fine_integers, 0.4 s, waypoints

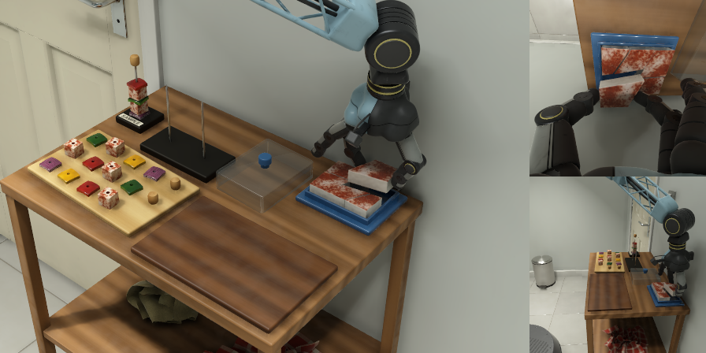R 914 130 76, 11 13 -99, -37 92 8, 55, tips 0 -41 176, 30 106 170, 0 37 178, -30 105 171. Camera 147 -836 967, 39 70 -60, 87 -49 1
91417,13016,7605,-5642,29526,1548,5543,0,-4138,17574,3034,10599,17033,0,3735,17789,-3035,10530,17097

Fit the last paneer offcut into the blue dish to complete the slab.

91471,12741,7016,-5678,29707,2784,4047,0,-3811,17517,3034,10561,17055,0,3147,17669,-3034,10497,17115
